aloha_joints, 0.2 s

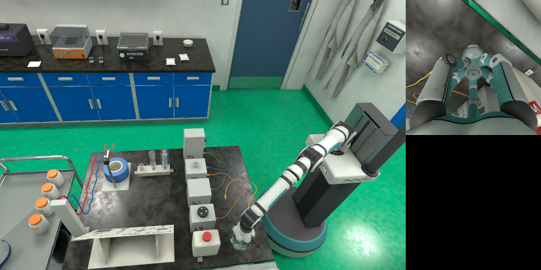R joints -33 79 35 0 66 54, 685 403 84, 0 0 -100, 93 -36 0, 26, tips 0 -21 147, 20 -6 146, 12 17 147, -12 16 146, -19 -6 146. Torso joints 727. Base. Camera 1031 849 1330, -14 -69 -71, -99 12 8
[-0.571, 1.375, 0.610, 0.004, 1.152, 0.939, 0.16, 0.000, -0.021, 0.147, 0.020, -0.006, 0.146, 0.012, 0.017, 0.147, -0.012, 0.016, 0.146, -0.019, -0.006, 0.146, 0.727, 0.000, 0.000, 0.000]

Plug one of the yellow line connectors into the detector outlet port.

[-0.572, 1.353, 0.643, 0.004, 1.140, 0.940, 0.07, 0.000, -0.012, 0.143, 0.009, -0.003, 0.140, 0.005, 0.007, 0.141, -0.005, 0.006, 0.140, -0.009, -0.003, 0.141, 0.727, 0.000, 0.000, 0.000]
